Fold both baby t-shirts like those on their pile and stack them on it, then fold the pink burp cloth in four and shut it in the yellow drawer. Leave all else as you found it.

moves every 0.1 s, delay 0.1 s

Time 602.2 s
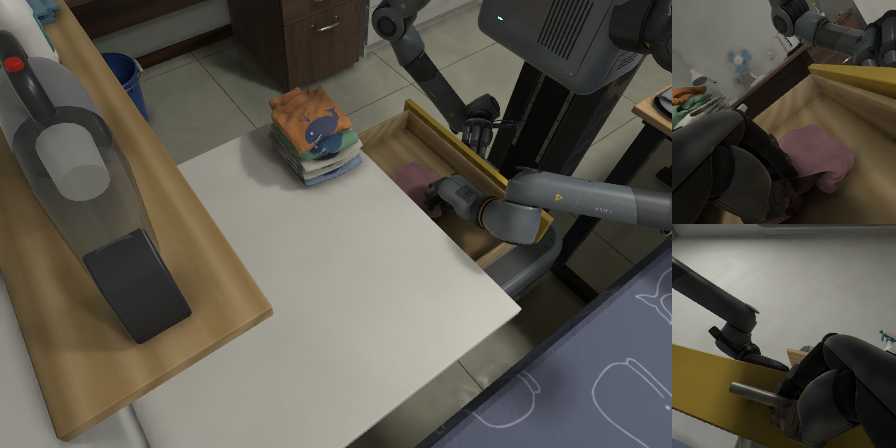C555 R586711437476536410470409472000t517543622i524554626m506550621r488544619e539666515 L561709402477592532553539425000t518458622i524442625m506442624r487447621e667649354

L506504491501500501500
L506503492501500501500
L506502492
L506502492
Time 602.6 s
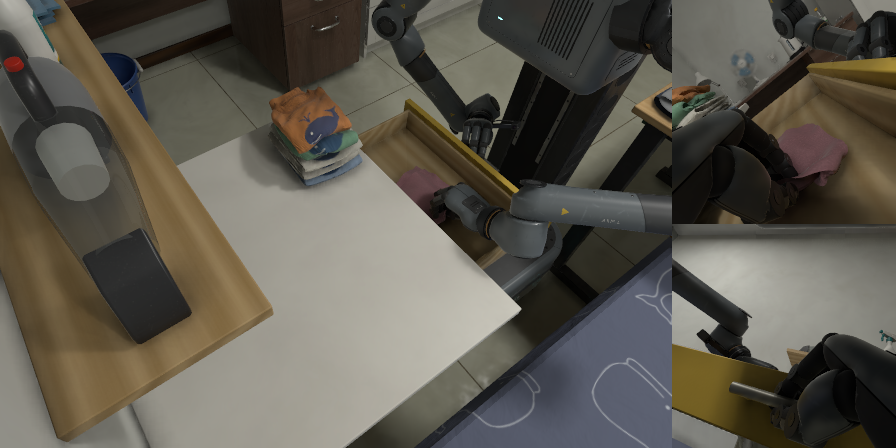C555 R586711437476536410470409472000t517543622i524554626m506550621r488545619e539666515 L564711398476591534553542426000t518458622i524442625m506442624r487447621e669648354

L506503492
L506502493
L505501493500500500500
L503501496
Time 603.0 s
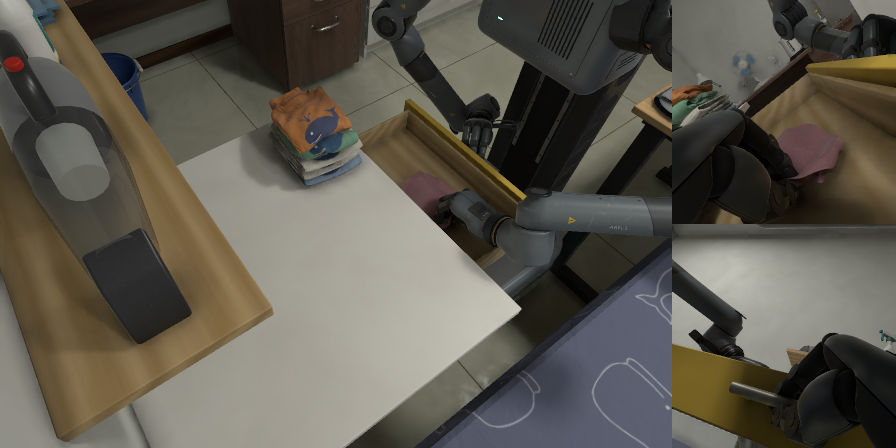C555 R586711437476536410470409472000t517543622i524554626m506550621r488545619e539666515 L566711395476591534553542426000t518458622i524442624m506442624r487447621e671647355

L501501499
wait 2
R500500502 L500500500
L500498500
Re500496498 L500495500e500496501
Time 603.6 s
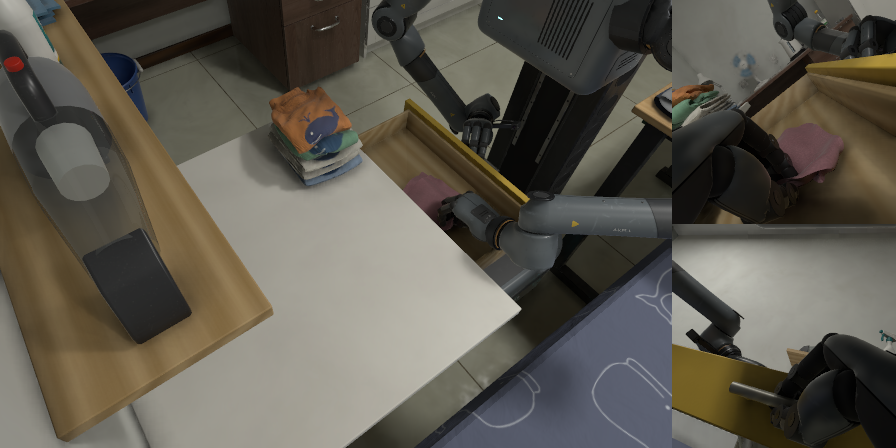C555 R587711437476536410470409472000t517543622i524554626m506550621r488545620e539666515 L567711394475591534553542426000t518458622i524442624m506442624r487447621e672646354

Re502493497 L500492501e500492502
Re504491497 L500489501e500489501
Re506490497 L500487501e500486500
Re507488497 L500484500e500484500
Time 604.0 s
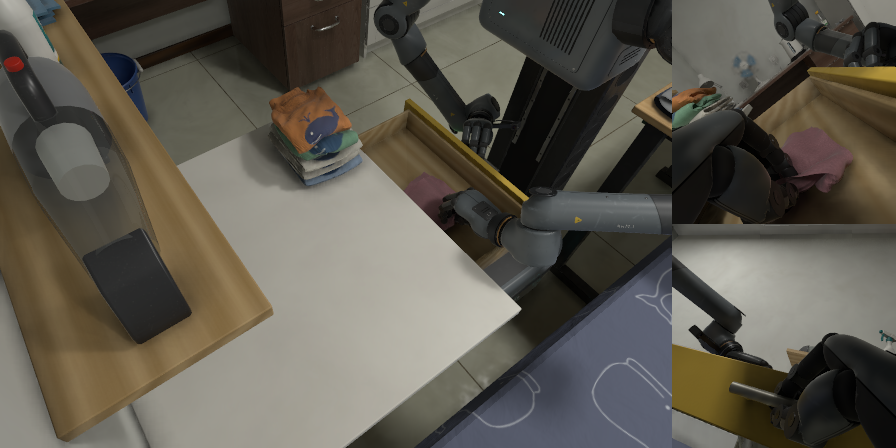C555 R587711437476536410470409472000t517543622i524554626m506550621r488545620e540664514 L567708394476591534553542426000t518458622i524442624m506442624r487447621e672643355

R500501502e508487496 L500483500e500483500
Re509487495 L500481501e500481500
Re510486495 L500480501e500480500
Re511485495 L500479500e500479500
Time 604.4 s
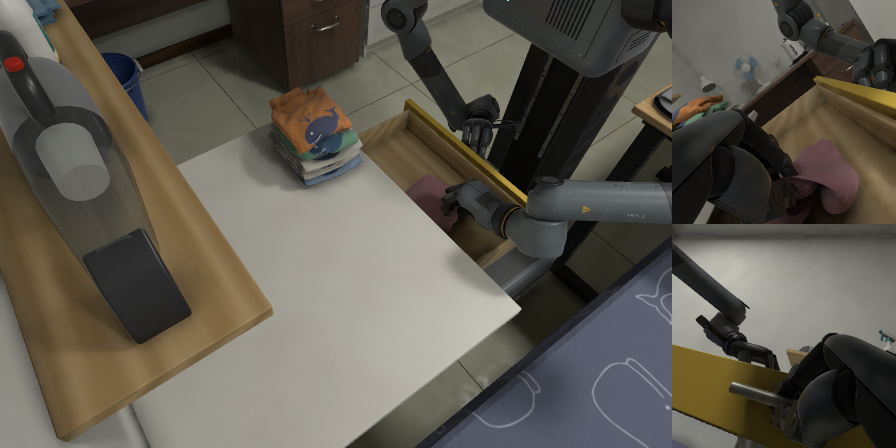C555 R587711437476535409470409472000t517543622i524554626m506550621r488545620e544659512 L567701394476591534553542426000t518458622i524442624m506442624r487447621e672636355

Re512485495 L500478500e500479500
Re513485494 L500478500e500479500
Re514485493 L500479500e500479500
Re515485493 L500480500e500479500
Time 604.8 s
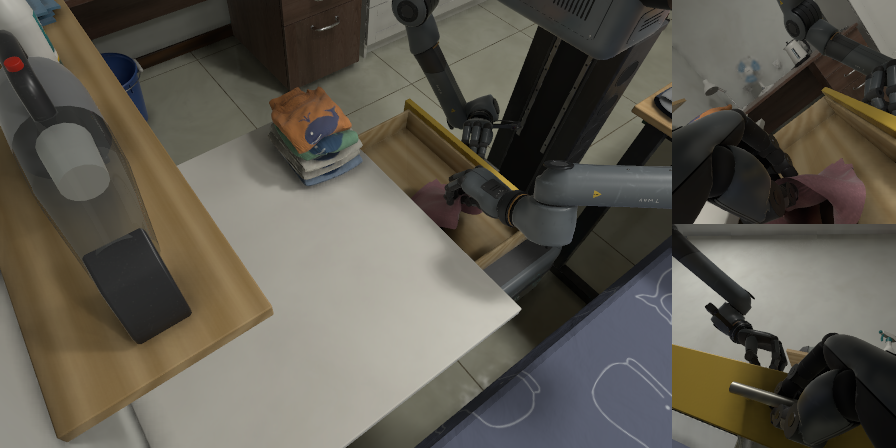C555 R587711437477535409470409472000t517543622i524554626m506550621r488545620e550653510 L567691394476591534553542426000t518458622i524442624m506442624r487447621e672627355

Ri498475487e516485493 L500480501e500480500
R500500501e515486493 L500481501e500482500
Re514488493 L500484501e500484500
Re512489493 L500486500e500486500
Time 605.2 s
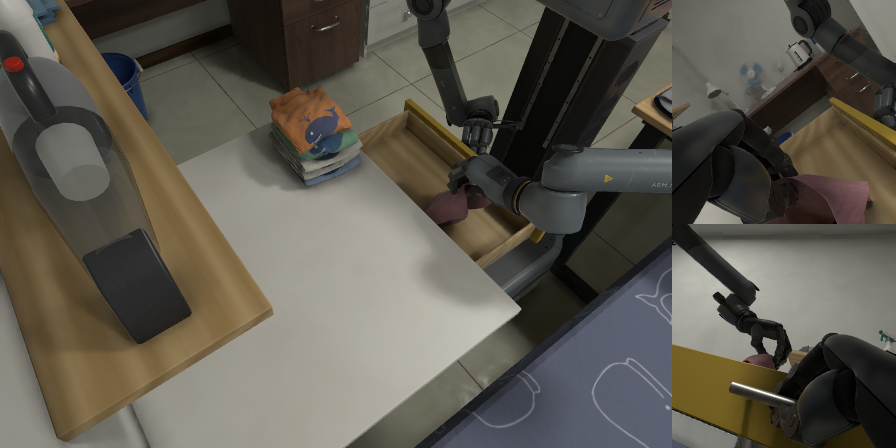C555 R587711437476535409470409472000t517543622i524554625m506550621r488544619e558647507 L567683394476591534553542426000t518458622i524442624m506442624r487447621e672618355

Re510491494 L500488500e500488500
Re507493496 L500491500e500491500
L500493500e500494500
Le500497500
